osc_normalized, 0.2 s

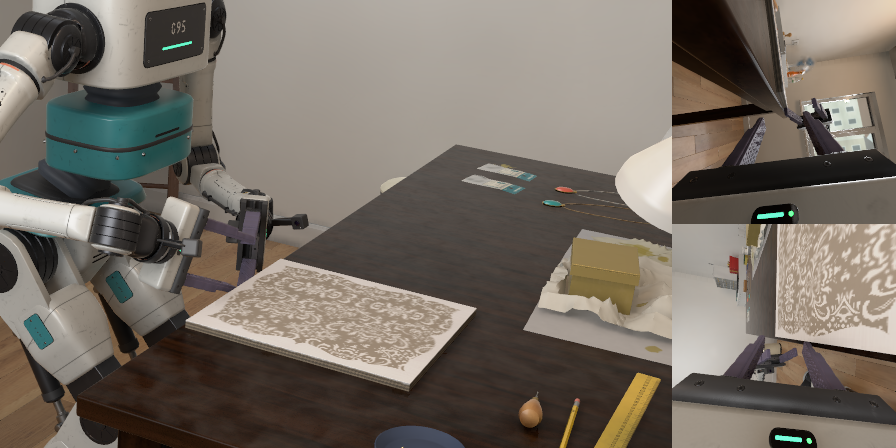R 430 -272 48, 26 88 -39, -12 -38 -92, 70. L 394 -158 4, 40 -92 0, 1 0 100, 70. Camera 1155 -1714 676, -35 88 -32, 91 39 10

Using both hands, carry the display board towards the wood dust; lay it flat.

[0.080, 0.000, 0.002, 0.000, 0.000, 0.000, -0.09, 0.000, 0.000, 0.000, 0.000, 0.000, 0.000, -0.10]
